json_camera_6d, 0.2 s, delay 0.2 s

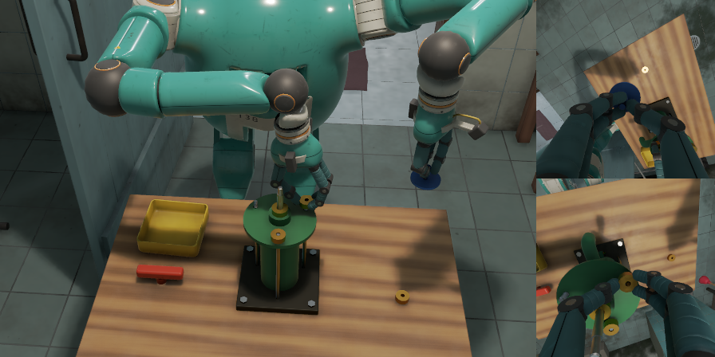R 67 37 1209, 16 75 64, 95 4 -29, 14, tips 0 -15 144, 12 17 146, -12 16 145. L 272 -19 1130, 7 68 73, -56 63 -53, 0, tips 0 8 145, 12 -7 146, -12 -7 146. Base. Camera 1049, -1 -74 -67
{"right": {"position": [0.067, 0.037, 1.209], "rotation": [0.250, -0.656, 0.712, 0.955, 0.044, -0.295], "gripper": 0.014, "thumb": [0.000, -0.015, 0.144], "index": [0.012, 0.017, 0.146], "middle": [-0.012, 0.016, 0.145]}, "left": {"position": [0.272, -0.019, 1.130], "rotation": [0.824, 0.373, -0.425, -0.561, 0.634, -0.531], "gripper": 0.000, "thumb": [0.000, 0.008, 0.145], "index": [0.012, -0.007, 0.146], "middle": [-0.012, -0.007, 0.146]}, "base": [0.000, 0.000, 0.000]}

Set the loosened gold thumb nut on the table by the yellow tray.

{"right": {"position": [0.067, 0.035, 1.208], "rotation": [0.233, -0.658, 0.716, 0.959, 0.033, -0.281], "gripper": 0.000, "thumb": [0.000, 0.013, 0.129], "index": [0.012, -0.008, 0.135], "middle": [-0.012, -0.006, 0.135]}, "left": {"position": [0.272, -0.019, 1.130], "rotation": [0.824, 0.373, -0.425, -0.561, 0.634, -0.531], "gripper": 0.000, "thumb": [0.000, 0.004, 0.143], "index": [0.012, -0.002, 0.144], "middle": [-0.012, -0.003, 0.144]}, "base": [0.000, 0.000, 0.000]}
